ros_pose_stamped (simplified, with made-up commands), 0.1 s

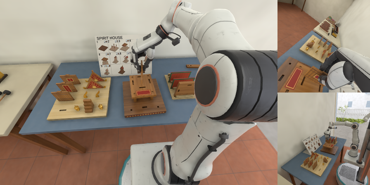R 523 98 212, 1 3 -100, 10 99 4, 3, tips 21 54 177, 34 78 179, 9 79 178, -14 61 80, -31 59 72. Base. Head -4 51. Camera 17 151 615, 63 -4 -78, -7 -100 0
pose: {position: {x: 0.5232, y: 0.0984, z: 0.2122}, orientation: {x: 0.050, y: 0.999, z: 0.017, w: 0.004}}
gripper: {position: 0.0029}
thumb: {thumb_x: 0.0212, thumb_y: 0.0540, thumb_z: 0.1768}
index: {index_x: 0.0341, index_y: 0.0775, index_z: 0.1787}
middle: {middle_x: 0.0086, middle_y: 0.0789, middle_z: 0.1780}
ring: {ring_x: -0.0142, ring_y: 0.0606, ring_z: 0.0799}
little: {little_x: -0.0310, little_y: 0.0589, little_z: 0.0723}
base: {forward: 0.0000, left: 0.0000, turn_left: 0.000}
head: {pan: -0.069, tilt: 0.889}

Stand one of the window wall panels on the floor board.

pose: {position: {x: 0.5344, y: 0.0536, z: 0.2042}, orientation: {x: 0.004, y: 1.000, z: 0.009, w: -0.005}}
gripper: {position: 0.0000}
thumb: {thumb_x: 0.0237, thumb_y: 0.0699, thumb_z: 0.1718}
index: {index_x: 0.0321, index_y: 0.0690, index_z: 0.1757}
middle: {middle_x: 0.0082, middle_y: 0.0721, middle_z: 0.1750}
ring: {ring_x: -0.0144, ring_y: 0.0610, ring_z: 0.0796}
little: {little_x: -0.0303, little_y: 0.0585, little_z: 0.0728}
base: {forward: 0.0000, left: -0.0001, turn_left: 0.000}
